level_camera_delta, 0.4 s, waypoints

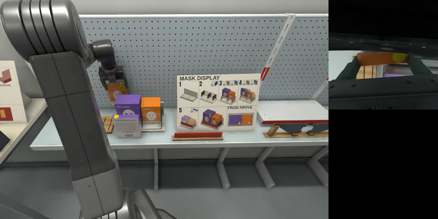R -252 462 684, -5 96 26, 99 1 17, 93. Base. Head -36 42. Camera 653, 0 67 74, 100 0 0

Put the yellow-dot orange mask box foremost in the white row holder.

R534387471501502505490 B500500500
